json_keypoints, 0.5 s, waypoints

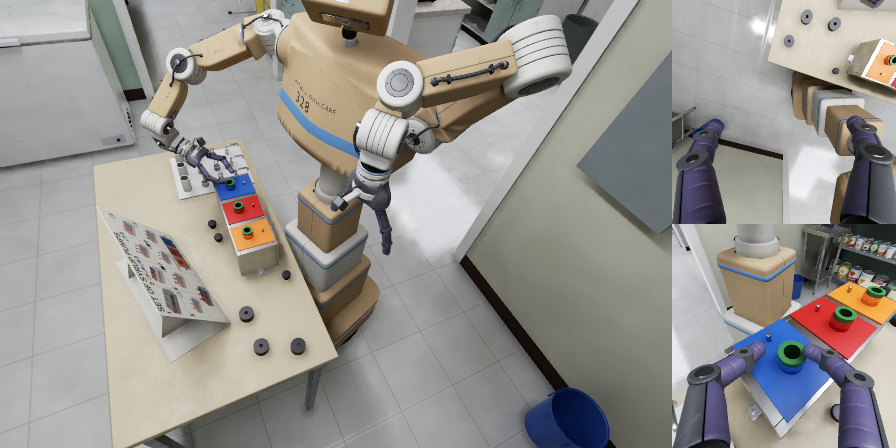R 251 -285 180, -42 78 -45, 88 47 0, 38, tips 0 -27 146, 0 27 147. L 287 332 517, 0 0 -100, 0 -100 0, 126, tips 0 75 146, 0 -74 147. Base. Camera 688 586 1093, -49 -39 -78, -71 70 10
{"right": {"points": [301.8, -379.0, 234.3, 225.4, -298.6, 179.9, 276.8, -271.0, 179.7], "thumb": [0.0, -27.5, 145.9], "index": [0.0, 27.4, 146.5]}, "left": {"points": [287.4, 332.1, 637.0, 287.2, 258.9, 517.0, 287.1, 405.0, 516.9], "thumb": [0.0, 74.5, 146.0], "index": [0.0, -74.1, 146.5]}, "base": [0.0, 0.0, 0.000]}

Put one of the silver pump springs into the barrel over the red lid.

{"right": {"points": [268.6, -442.3, 255.2, 207.0, -377.3, 173.4, 236.7, -358.7, 173.3], "thumb": [0.0, -13.9, 142.6], "index": [0.0, 8.6, 141.2]}, "left": {"points": [286.7, 330.9, 637.4, 286.6, 257.9, 517.4, 286.5, 404.0, 517.4]}, "base": [0.0, -0.1, 0.000]}
